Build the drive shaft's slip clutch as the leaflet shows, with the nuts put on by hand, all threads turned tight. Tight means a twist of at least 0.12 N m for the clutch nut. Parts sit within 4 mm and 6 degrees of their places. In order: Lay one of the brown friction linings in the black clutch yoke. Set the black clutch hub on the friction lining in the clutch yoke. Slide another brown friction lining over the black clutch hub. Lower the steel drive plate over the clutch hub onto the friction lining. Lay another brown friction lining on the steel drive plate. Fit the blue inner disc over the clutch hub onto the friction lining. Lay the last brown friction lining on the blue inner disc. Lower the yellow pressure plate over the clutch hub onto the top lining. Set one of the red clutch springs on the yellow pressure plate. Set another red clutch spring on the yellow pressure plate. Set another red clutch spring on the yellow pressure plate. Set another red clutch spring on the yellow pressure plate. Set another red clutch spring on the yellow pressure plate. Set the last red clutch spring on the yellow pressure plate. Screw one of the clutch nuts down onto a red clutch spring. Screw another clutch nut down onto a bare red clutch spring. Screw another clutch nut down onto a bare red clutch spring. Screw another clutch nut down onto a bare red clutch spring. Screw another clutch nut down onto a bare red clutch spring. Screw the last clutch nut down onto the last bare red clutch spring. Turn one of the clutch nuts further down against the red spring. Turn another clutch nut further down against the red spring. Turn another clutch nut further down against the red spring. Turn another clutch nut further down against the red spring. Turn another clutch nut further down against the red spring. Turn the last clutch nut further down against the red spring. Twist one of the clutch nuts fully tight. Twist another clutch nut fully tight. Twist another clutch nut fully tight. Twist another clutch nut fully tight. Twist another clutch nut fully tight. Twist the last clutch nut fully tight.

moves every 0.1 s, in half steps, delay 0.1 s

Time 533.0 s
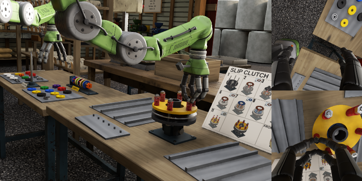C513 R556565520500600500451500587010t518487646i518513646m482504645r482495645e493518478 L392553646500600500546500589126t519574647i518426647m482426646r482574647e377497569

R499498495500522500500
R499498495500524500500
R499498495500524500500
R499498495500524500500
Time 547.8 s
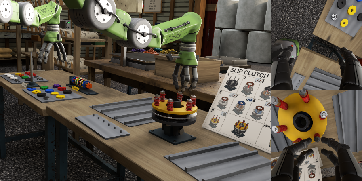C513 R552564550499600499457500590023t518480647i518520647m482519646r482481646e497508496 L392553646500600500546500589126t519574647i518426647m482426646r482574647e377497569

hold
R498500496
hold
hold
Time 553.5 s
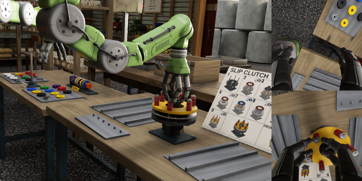C513 R538565517500600500451500587023t518480647i518519647m482520647r482481647e479524472 L392553646500600500546500589126t519574647i518426647m482426646r482574647e377497569

hold
R501500498
R501502498
R499500497
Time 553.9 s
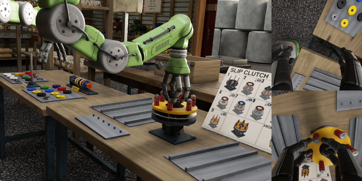C513 R538565517500600500451500587023t518480647i518519647m482520647r482481647e479525472 L392553646500600500546500589126t519574647i518426647m482426646r482574647e377497569

hold
hold
R499498497500502500500t500503500i500497500m500497500r500503500
R499500497500504500500t500505500i500495500m500495500r500505500
R499500497500504500500i500495500m500495500r500505500
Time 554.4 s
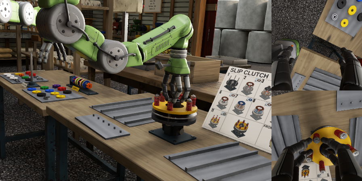C513 R538565517500600500452500588021t518482647i518518647m482518647r482482647e479525472 L392553646500600500546500589126t519574647i518426647m482426646r482574647e377497569

Rt500505500i500495500m500495500r500505500
Rt501500500i500499500m500495500r500505500
Rm500495500r500505500
Rm500495500r500506500
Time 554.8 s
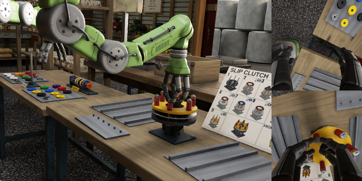C513 R538565517500600500453500588015t518484647i518516647m482513647r482488647e479525472 L392553646500600500546500589126t519574647i518426647m482426646r482574647e377497569

Rm500495500r500506500
Rm500495500r500506500
R499498497500502500500t499502499i500497499m500498499r500502499
R500498496500510500500t499514494i500479491m500482490r500518490
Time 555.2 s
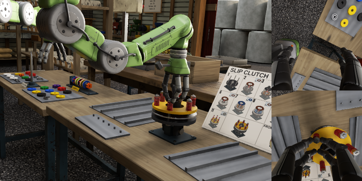C513 R538565517500600500453500588016t519484647i518516647m482508647r482493647e479525472 L392553646500600500546500589126t519574647i518426647m482426646r482574647e377497569

R500498496500520500500t500526487i500463479m500467477r500533477
R501498494500524500500t500532480i500455467m500459466r500541465
R501498494500524500500i500456468m500460468r500540467
R501498494501524498500
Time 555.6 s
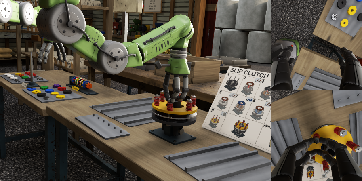C513 R539565516500600500466500594010t518487645i518513646m482505645r482496645e479525472 L392553646500600500546500589126t519574647i518426647m482426646r482574647e377497569

R501498494501524498500t501531481
R501498494500524500500
R501498494500524500500
R500498496500516500500
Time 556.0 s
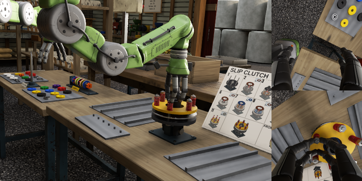C513 R539565516500600500483500599010t517487645i518513646m482505645r482496645e479526472 L392553646500600500546500589126t519574647i518426647m482426646r482574647e377497569

hold
hold
R499498497500510500500
R500498496500518500500
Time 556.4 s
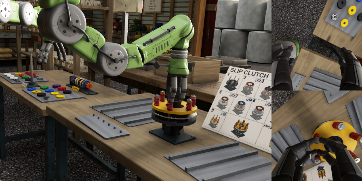C513 R539565515500600500488500599010t517487645i518513646m482505645r482496645e479526472 L392553646500600500546500589126t519574647i518426647m482426646r482574647e377497569

R500498496500520500500
R500498496500520500500i499456468
R499498495500520500500i499456468
R499498495500520500500i498456468
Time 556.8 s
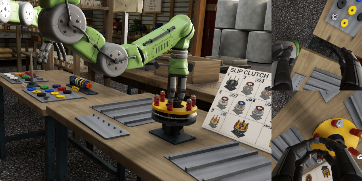C513 R539565515500600500502500600009t517487645i518512646m482505645r482496645e479527471 L392553646500600500546500589126t519574647i518426647m482426646r482574647e377497569

Ri498457468
Ri498457468
Rt502530482i498457468
Ri498457468
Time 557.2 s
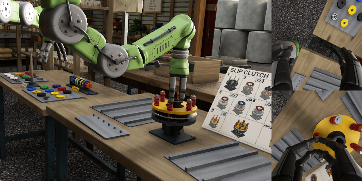C513 R540565515501600500509500600008t518488645i518512646m482505645r482496645e480527471 L392553646500600500546500589126t519574647i518426647m482426646r482574647e377497569

R495496497500500500500i498457468
Ri498456468
Ri498457468
Rt501527484i498457468
